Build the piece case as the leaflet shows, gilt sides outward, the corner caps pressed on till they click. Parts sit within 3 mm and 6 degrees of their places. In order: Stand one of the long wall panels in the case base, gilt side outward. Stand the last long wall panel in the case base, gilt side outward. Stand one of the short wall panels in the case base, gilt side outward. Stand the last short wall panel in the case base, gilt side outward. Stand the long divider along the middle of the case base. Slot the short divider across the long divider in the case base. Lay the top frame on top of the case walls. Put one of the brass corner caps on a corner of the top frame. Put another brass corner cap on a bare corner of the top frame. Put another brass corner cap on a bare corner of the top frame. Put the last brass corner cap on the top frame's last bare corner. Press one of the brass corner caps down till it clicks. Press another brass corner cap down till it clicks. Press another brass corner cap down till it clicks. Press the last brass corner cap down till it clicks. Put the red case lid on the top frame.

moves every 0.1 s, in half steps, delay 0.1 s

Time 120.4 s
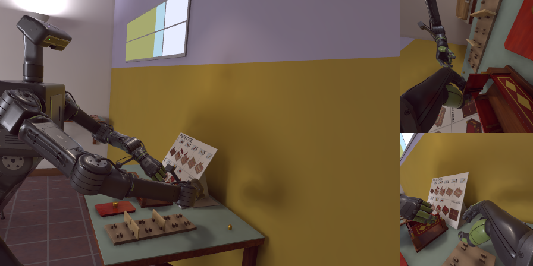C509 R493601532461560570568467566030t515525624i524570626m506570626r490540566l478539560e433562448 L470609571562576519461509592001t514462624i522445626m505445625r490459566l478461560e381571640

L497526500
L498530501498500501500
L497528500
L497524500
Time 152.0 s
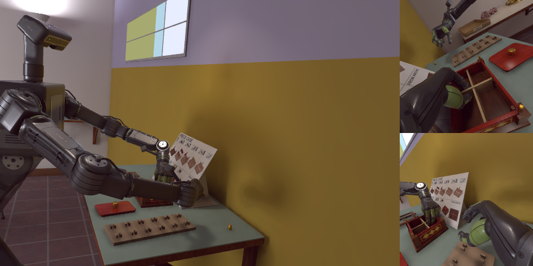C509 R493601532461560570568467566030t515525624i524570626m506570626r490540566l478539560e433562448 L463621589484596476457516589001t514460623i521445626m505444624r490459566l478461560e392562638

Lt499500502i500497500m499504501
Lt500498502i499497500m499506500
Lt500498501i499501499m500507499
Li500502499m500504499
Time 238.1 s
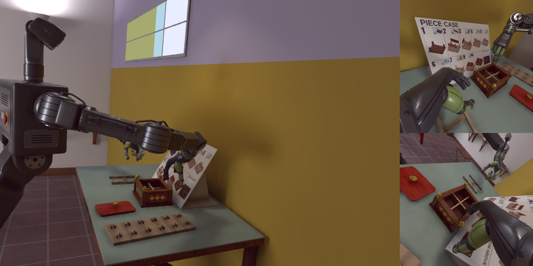C509 R481603572500600500429500571089t516494624i524597626m506599625r491540566l479539560e468542491 L424597634511570429401503487034t515478625i523429626m506429626r490460566l478461560e321562647

R459496482502458499500t499512500i500489500m500488500
R451496479502450499500t500512500i500488500m500488500
R444498476502448499500t500511500i500488500m500488500
R443500475502448499500t500501500i500499500m500499500
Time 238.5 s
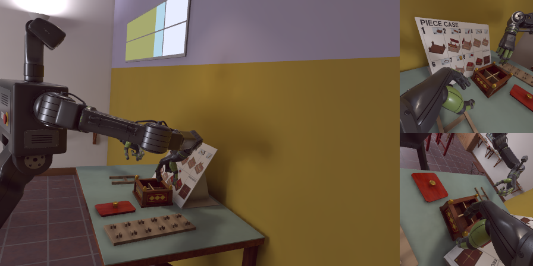C509 R473603568501600502411500545055t515512625i524581625m506582625r491540566l479539560e468542491 L424597634511570429401503487034t515478625i523429626m506429626r490460566l478461560e321562647

R440502475500446500500t501511498i499495499m500495499r500500499l500500498
R440502475500446500500t500503500i500497500m500497500r500500501l499500500
R440504475500448500500t500503500
R439506473501448502500t500508499i500495500m500495500r499500499l500500499
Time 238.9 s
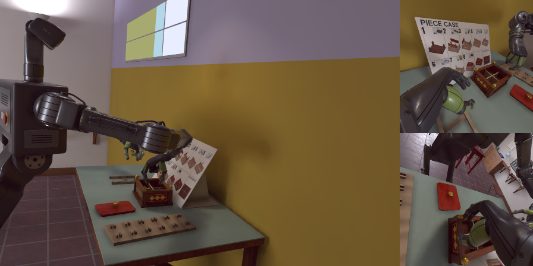C509 R460603563500600503400500506038t515522624i523574625m506575625r491540565l479539559e468543492 L424597634511570429401503487034t515478625i523429626m506429626r490460566l478461560e321562647

R439506473501448502500t500499500i500501500m500500501r499500500l501500500
R440506475503448500500t500498500i500501500m500501500
R440508475503448500500m500501500r500500501
R440510475500448500500
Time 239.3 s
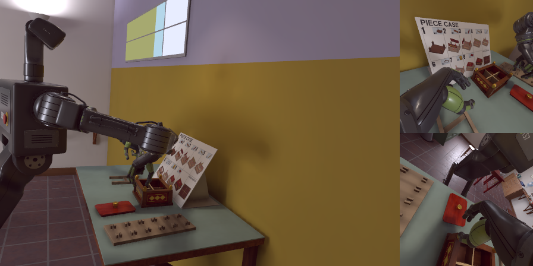C509 R447605557499600505406500467036t515522624i524573625m506573626r490540566l479539559e468544494 L424597634511570429401503487034t515478625i523429626m506429626r490460566l478461560e321562647

R443510475500448500500
R447510477501448502500
R450514477501450502500e496506532
R455516480501454502500e496504532
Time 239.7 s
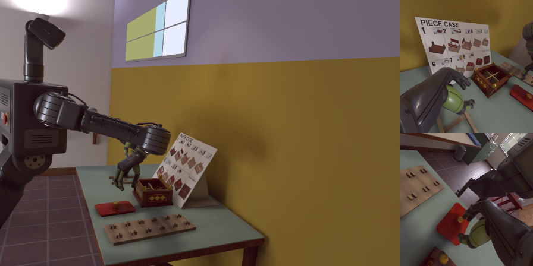C509 R434607552496600505427500432038t515521624i524573625m506573625r490540566l479539559e467546499 L424597634511570429401503487034t515478625i523429626m506429626r490460566l478461560e321562647

R466520484501462502500
R477524491498472501500
R486522493498484501500
R495518497500494500500
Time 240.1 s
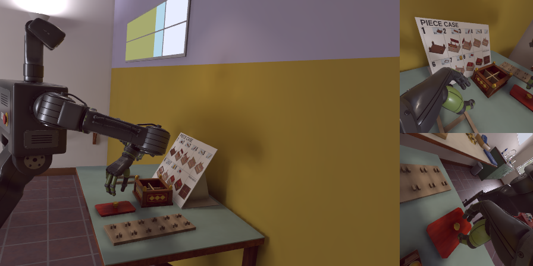C509 R427611549494600504448500415038t515521624i524573625m506573625r490540566l479539559e466548505 L424597634511570429401503487034t515478625i523429626m506429626r490460566l478461560e321562647

R497512497
hold
hold
hold
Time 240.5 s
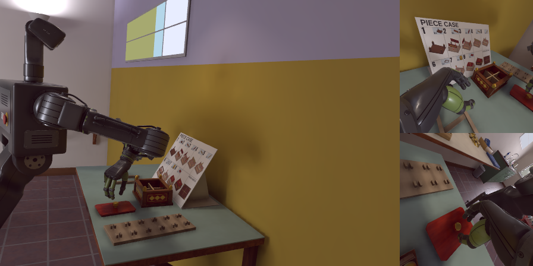C509 R426615549494600503452500412038t515521624i524573625m506573625r490540566l479539559e466549505 L424597634511570429401503487034t515478625i523429626m506429626r490460566l478461560e321562647

R500504497
R501510494500498500500
R499520490
R498528491500498500500
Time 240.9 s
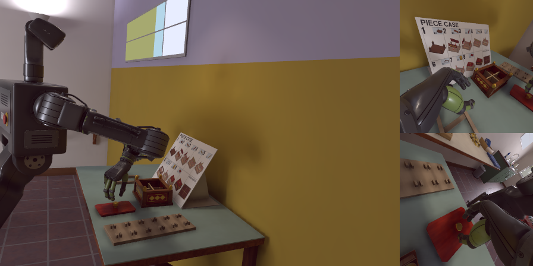C509 R426617548494600503453500412038t515521624i524573625m506573625r490540566l479539559e466550505 L424597634511570429401503487034t515478625i523429626m506429626r490460566l478461560e321562647

R499530493
R500526497
R499520498
R499512498
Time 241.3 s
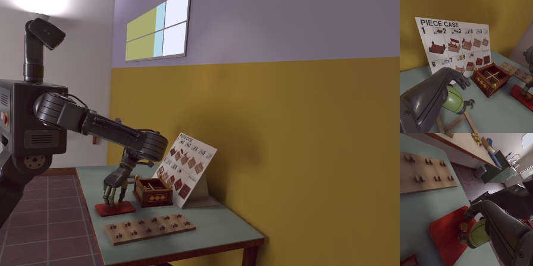C509 R426623547494600503453500412038t515521624i524573625m506573625r490540566l479539559e465553505 L424597634511570429401503487034t515478625i523429626m506429626r490460566l478461560e321562647

R500504497
hold
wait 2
R499498498t501512501i498494501m497494502
hold
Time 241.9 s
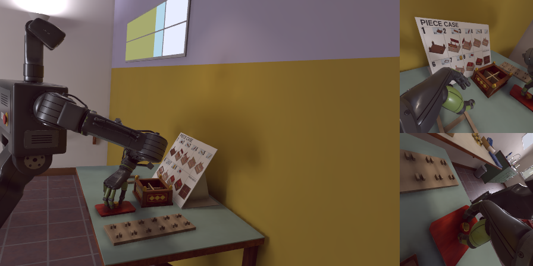C509 R426624547494600503453500412038t515521624i524573625m506573625r490540566l479539559e464554505 L424597634511570429401503487034t515478625i523429626m506429626r490460566l478461560e321562647

Rt501510500i498494501m498493501
Rt501507499i499492499m500491499
Rt501507498m501491498
Rt500507498i499492498m501493498
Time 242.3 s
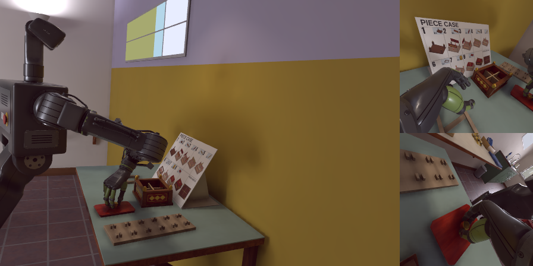C509 R426624547494600503453500412019t516532625i521566626m503564627r490540566l479539559e464554505 L424597635511570429401503487034t515478625i523429626m506429626r490460566l478461560e321562647

Rt500506498i499490498m501490497
Rm501489496
Rt499508498i500491498m500488495
Rt499512497m500489495
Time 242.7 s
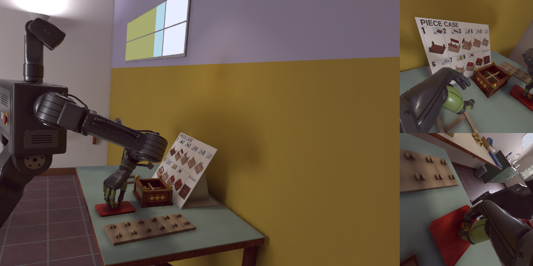C509 R426624547494600503453500412017t516530625i521562626m504560626r490540566l479539559e464554505 L424597634511570429401503487034t515478625i523429626m506429626r490460566l478461560e321562647

Rt499515496m500490495
hold
hold
R499494498
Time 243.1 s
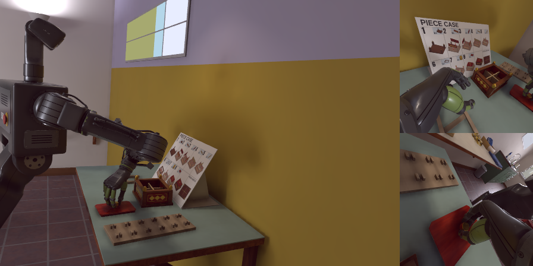C509 R426624547494600503453500412016t516529625i521561626m503558626r490540566l479539559e464554505 L424597634511570429401503487034t515478625i523429626m506429626r490460566l478461560e321562647

R499488498
R500480497
R500476497
R499480498
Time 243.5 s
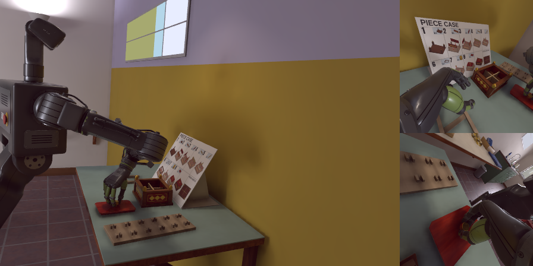C509 R426622547494600503453500412016t516529625i521561626m503557625r490540566l479539559e465553505 L424597634511570429401503487034t515478625i523429626m506429626r490460566l478461560e321562647

R499486498
R499490498
hold
hold
